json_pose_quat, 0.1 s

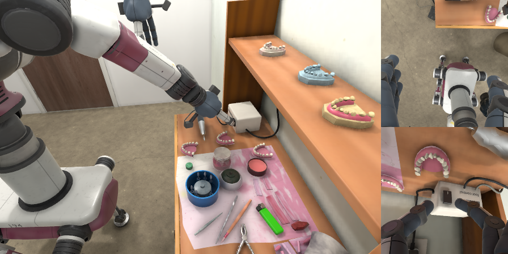R 757 57 73, 61 28 -75, -50 86 -8, 31, tips 0 -25 145, 23 103 129, 0 23 147, -23 103 129. L 504 167 289, 0 0 -100, 0 -100 0, 126, tips 0 76 145, 23 -74 147, 0 -74 147, -23 -74 147. Camera 661 -511 485, -4 79 -61, 100 0 -6
{"right": {"position": [0.757, 0.057, 0.073], "rotation": [0.352, -0.256, 0.899, 0.053], "gripper": 0.031, "thumb": [0.000, -0.025, 0.145], "index": [0.023, 0.103, 0.129], "middle": [0.000, 0.023, 0.147], "ring": [-0.023, 0.103, 0.129]}, "left": {"position": [0.504, 0.167, 0.289], "rotation": [0.000, 1.000, 0.000, 0.000], "gripper": 0.126, "thumb": [0.000, 0.076, 0.145], "index": [0.023, -0.074, 0.147], "middle": [0.000, -0.074, 0.147], "ring": [-0.023, -0.074, 0.147]}}

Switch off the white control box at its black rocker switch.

{"right": {"position": [0.763, 0.055, 0.071], "gripper": 0.032, "middle": [0.000, 0.024, 0.146]}}
